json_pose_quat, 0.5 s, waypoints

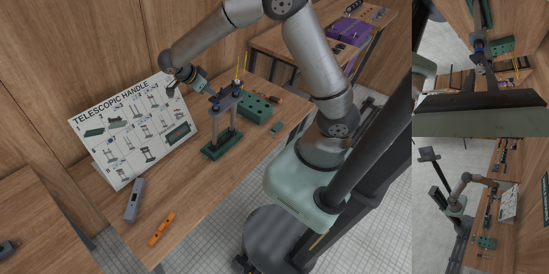R 467 94 1064, -17 -65 -74, 97 -26 0, 22. Base. Camera -45 653 1633, 46 -49 -74, -72 -69 0
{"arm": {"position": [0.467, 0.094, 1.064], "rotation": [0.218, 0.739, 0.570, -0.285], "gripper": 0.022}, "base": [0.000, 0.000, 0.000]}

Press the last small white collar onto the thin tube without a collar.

{"arm": {"position": [0.459, 0.068, 1.048], "rotation": [0.218, 0.740, 0.570, -0.284], "gripper": 0.000}}
